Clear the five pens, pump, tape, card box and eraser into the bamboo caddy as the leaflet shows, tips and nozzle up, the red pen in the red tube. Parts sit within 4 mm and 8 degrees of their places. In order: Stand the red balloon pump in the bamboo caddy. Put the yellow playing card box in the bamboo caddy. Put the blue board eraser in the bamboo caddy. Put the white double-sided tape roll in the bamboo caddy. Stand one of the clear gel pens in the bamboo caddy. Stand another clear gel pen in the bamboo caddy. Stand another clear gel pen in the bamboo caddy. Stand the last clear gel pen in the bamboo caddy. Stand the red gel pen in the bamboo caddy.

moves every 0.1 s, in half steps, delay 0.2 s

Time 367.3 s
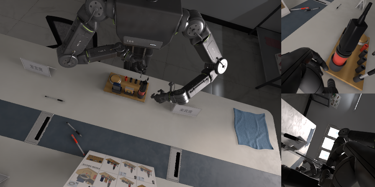C566 R530672367538532413592485535001t515529590i516547592m505538554r491536547l481535543e423651369 L554691342492571570581464546011t514477590i515444591m505464562r492467556l483467550e633640369

R509542509487482511500e504502498
R505536506488486508500e499506512
R503524505492492506500t502504499i500496498m500500499e496504513
Rt501503499i499497499m500499500l501500501
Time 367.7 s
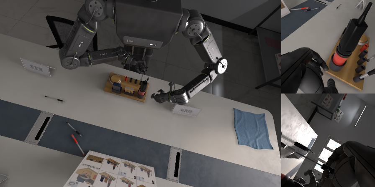C566 R533680370548525416587496549001t515529590i516547592m505538554r491536547l481535543e425652367 L554691342492571570581464546011t514477590i515444591m505464562r492467556l483467550e633640369

Rm500499502r500499502
Rt500503499i500498499m500499503l501499502
Rr500499502
hold
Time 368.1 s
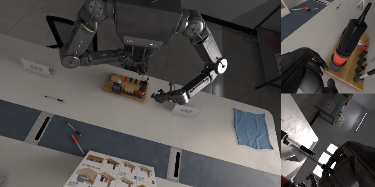C566 R534683371550524417586500552001t516528590i515547592m505537554r491536548l482535544e425652369 L554691342492571570581464546011t514477590i515444591m505464562r492467556l483467550e633640369

hold
R497500504
hold
hold
hold
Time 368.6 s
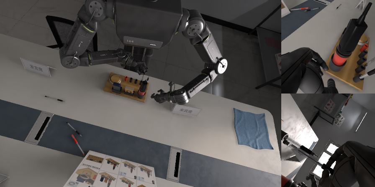C566 R534683371550524417586500552001t515528590i515548592m505537556r491535550l482534545e425652369 L554691342492571570581464546011t514477590i515444591m505464562r492467556l483467550e633640369

R500508504
R501516506499500503500
R500522504
R499520503
R499514503
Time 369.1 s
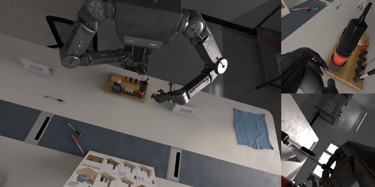C566 R534685371550524417586500552001t515528590i515548592m505537556r491535550l482534545e425652370 L554691342492571570581464546011t514477590i515444591m505464562r492467556l483467550e633640369

hold
hold
hold
Rt500502499i501496498m500500501r500500501l500500501
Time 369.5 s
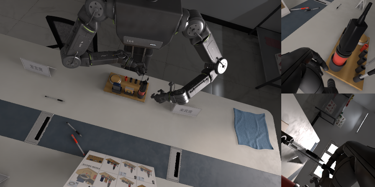C566 R534687371550524417586501552001t515528590i515548592m505537556r491535550l482534545e426653370 L554691342492571570581464546011t514477590i515444591m505464562r492467556l483467550e633640369

R500502500
R500506500
R498508501
R499508503
R499512503
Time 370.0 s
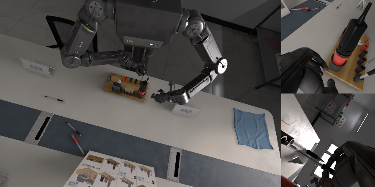C566 R534688371550524417586501552001t515528590i516547592m505537557r492535551l482534546e426653370 L554691342492571570581464546011t514477590i515444591m505464562r492467556l483467550e633640369

R499518503
R499524503
R499532503
R498540501
